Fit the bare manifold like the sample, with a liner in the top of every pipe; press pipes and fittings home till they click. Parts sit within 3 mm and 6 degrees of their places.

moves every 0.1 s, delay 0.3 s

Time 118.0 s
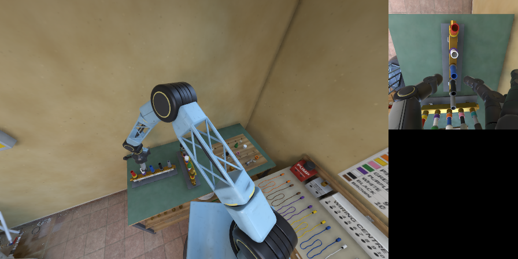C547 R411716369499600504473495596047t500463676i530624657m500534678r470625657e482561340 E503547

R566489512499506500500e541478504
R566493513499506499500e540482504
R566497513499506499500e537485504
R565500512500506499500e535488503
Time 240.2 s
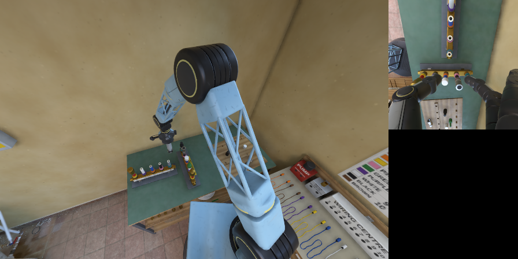C547 R456691389498600505468495595052t500461676i530623659m500537678r470625657e505533328 E503547

R561514523
R561515523
R561516522
R560515523
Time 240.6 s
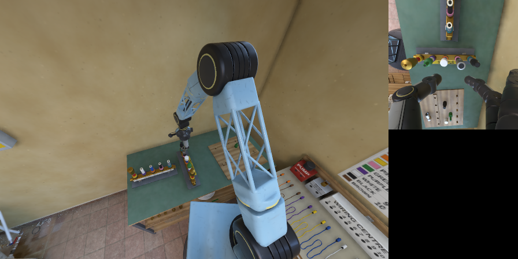C547 R483696399498600504468495595052t500461676i530623659m500537678r470625657e519534336 E503547

R561515523
R561515523
R561515523
R561515522
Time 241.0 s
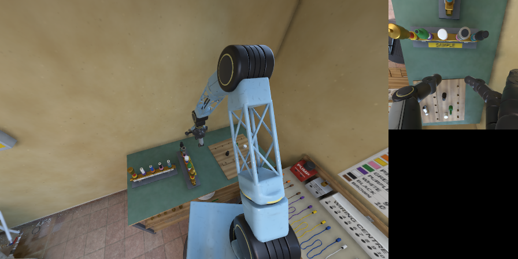C547 R509703409498600504468496595052t500461676i530623659m500537678r470625657e533538344 E503547

R561516522
R560516523
R560516523
R560516523
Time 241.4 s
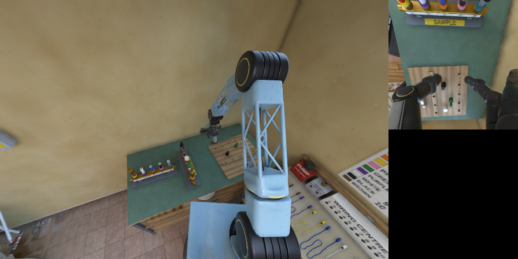C547 R535709418498600504468496595052t500461676i530623659m500537678r470625657e550544352 E503547

R560518522
R559520522
R558523522
R557526522
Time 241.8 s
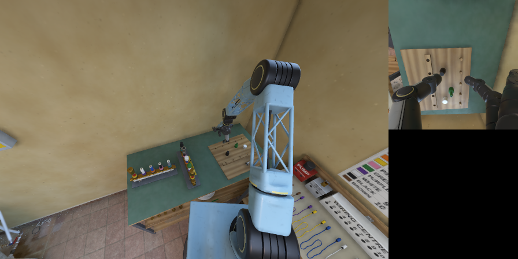C547 R561716428498600504468496595052t500461676i530623659m500537678r470625657e566553357 E503547

R555531520
R550534519
R539537515
R527536510
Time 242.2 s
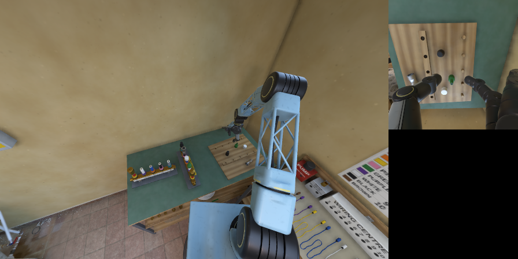C547 R586726437498600503468496595052t500461676i530623659m500537678r470625657e582566363 E503547

R514530505
R505521503
R500510501
R499503500
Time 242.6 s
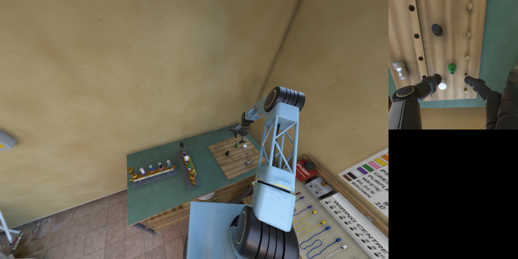C547 R603742443498600503469496595052t500461676i530623659m500537678r470625657e593583367 E503547

hold
hold
hold
R499509500t500502500i500502498m500498500
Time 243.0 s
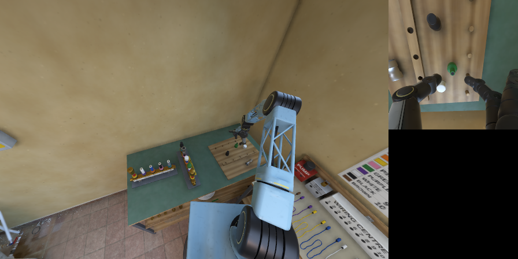C547 R605747444498600504469496595052t500461676i530623659m500537678r470625657e594588368 E503547

R499518500t500505500m500495500
R500524500m500495500
R501523500t500505500m500495500
R500519499t500505500m500495500
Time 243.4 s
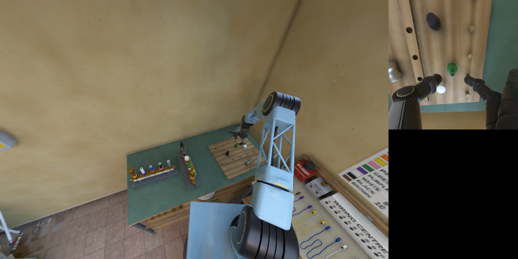C547 R604750444498600504469496595051t500462676i530623659m500536678r470625657e594589369 E503547

R500515499t500505500m500495500
R500509500t500505500m500495500
Rt500505500m500495500
Rt500505500m500495500
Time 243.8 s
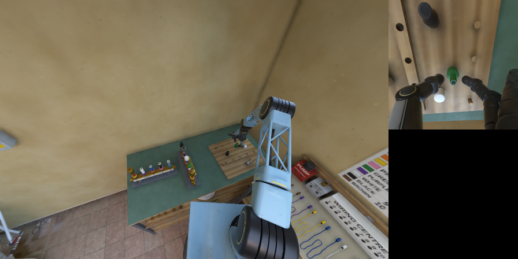C547 R604759444498600504469496595039t500468676i530622659m500530678r470625657e594597371 E503547

Rt500505500m500495500
Rt500505500m500495500
Rt500505500m500495500
Rt500504500m500495500
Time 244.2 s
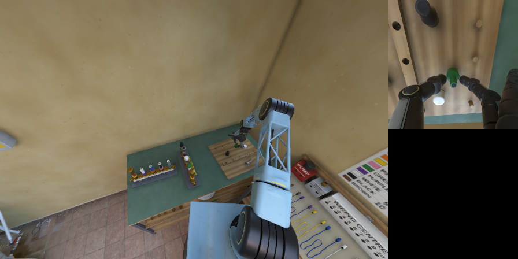C547 R604761444498600504469496595028t500473676i530622659m500524678r470625657e595599372 E503547

Rt500504500m500495500
Rt500504500m500495500
Rt500504500m500495500
Rt500504500m500494500
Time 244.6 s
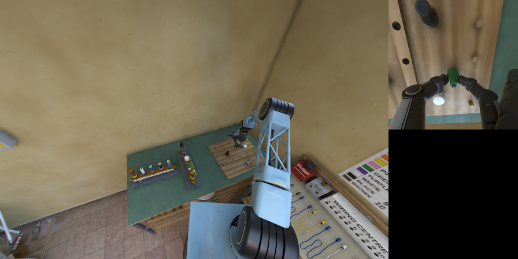C547 R604761444498600504469496595017t500478676i530622659m500518678r470625657e595599372 E503547

Rt500503499i500502498m500494498
Rt500510496i500499500m500483492r500497503
Rt500517492i500496504m500472485r500493506
Rt500520490i500493506m500470483r500491508
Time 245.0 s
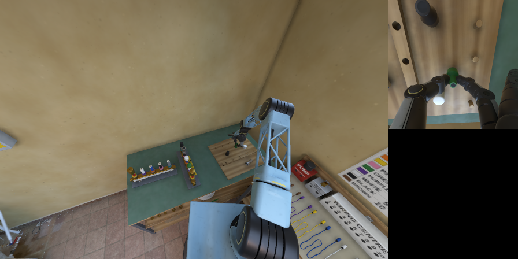C547 R604761444498600504469496595010t500481676i530622659m500515679r470625657e595599372 E503547

Rt500520491i500493505m500469484r500492506
R500497500i500493505r500492506
R499487500i500493505r500493505
R496474498i500493505r500497502
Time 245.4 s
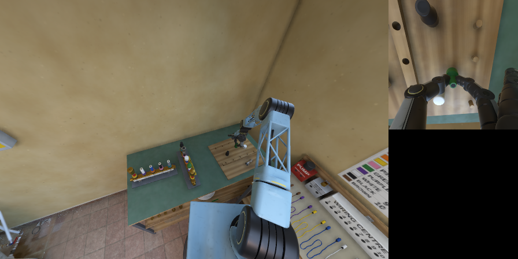C547 R604761444498600504469496595007t500483675i530616664m500513678r470618663e595599372 E503547

R486462494
R475456490i500498501
R465458487
R459463485
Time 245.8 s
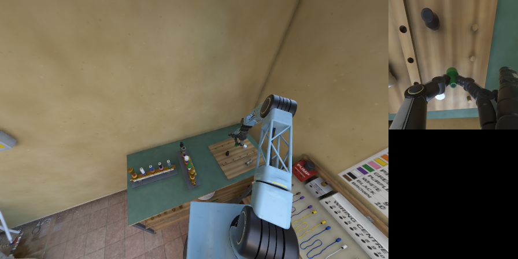C547 R603753444499600505469495595007t500483675i530608670m500513678r470606671e594594370 E503547

R456468483i500498501
R454471482
R451475481i500496502
R450477481
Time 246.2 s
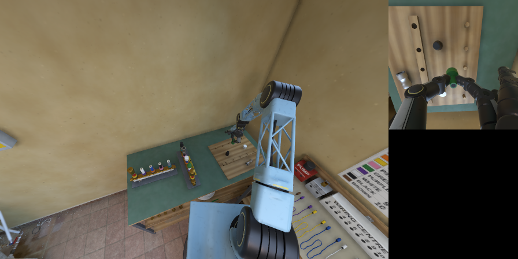C547 R588736438499600505469495595007t500483675i530606671m500513678r470605672e585575366 E503547

R449479481i500497501
R449480481i500497502
R448482480i500496502
R448483480
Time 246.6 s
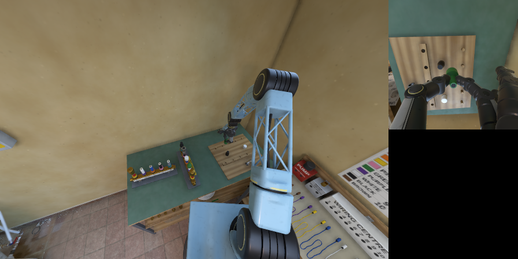C547 R567725430499600505469495595007t500483675i530602673m500513678r470605672e571561362 E503547

R448484480
R448484480
R448484480i500498500
R448485480
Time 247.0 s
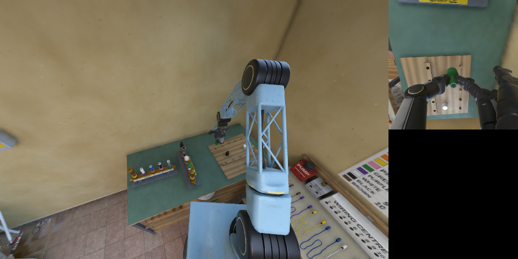C547 R545717422499600505469495595007t500483675i530598675m500513678r470605672e556551357 E503547

R448485481
R448485480i500499501
R448484480
R448484480
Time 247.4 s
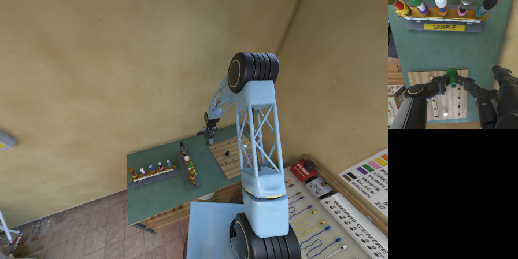C547 R523711413499600505469495595007t500483675i530595676m500513678r470605672e541544351 E503547

R448485480
R448486480
R448486480
R448486480
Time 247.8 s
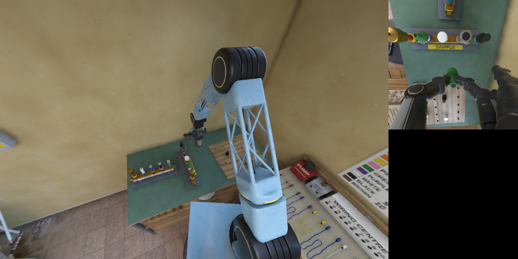C547 R500704405499600505469495595007t500483675i530595677m500513678r470605672e527538344 E503547

R448487480
R447488480e478497485
R447489479e478499486
R448489480e476500485
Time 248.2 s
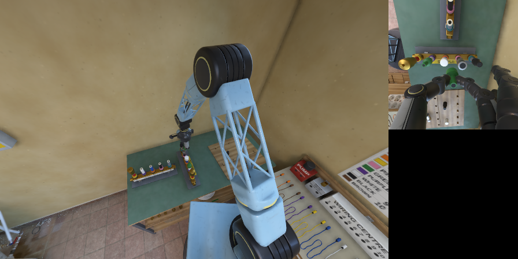C547 R478698396499600505469495595007t500483675i530595677m500513678r470605672e515535335 E503547

R447491479499500501500e474502485
R446493480e473504486
R447495480e473506487
R447496480e473507488
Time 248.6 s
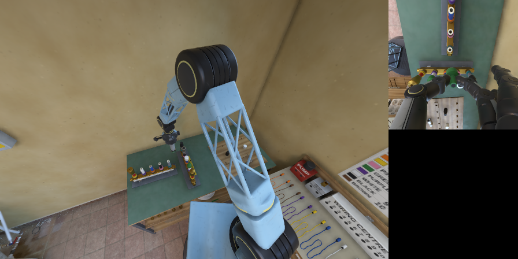C547 R455693388499600504469496595007t500483675i530595677m500513678r470605672e504534329 E503547

R447499479e473510489
R446502479e471513490
R447507480e470516492
R448512480e468520493
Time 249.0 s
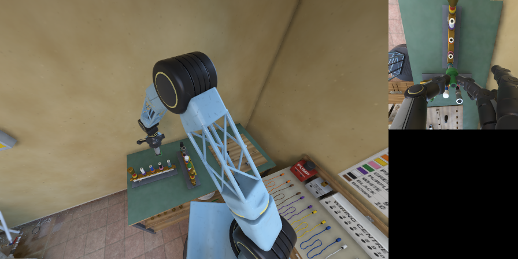C547 R432691379499600504469496595007t500483675i530595677m500513678r470605672e492537323 E503547

R452522481e467525495
R457530483e467529498
R467537488e471530501
R479540492e476530504
